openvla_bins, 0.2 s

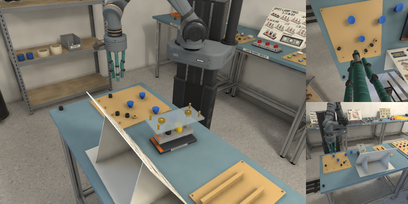R -168 -123 1138, -2 85 53, 93 21 -30, 33. Base. Camera 678, 2 -84 -54

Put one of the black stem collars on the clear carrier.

128 128 128 128 128 128 64 115 94 122
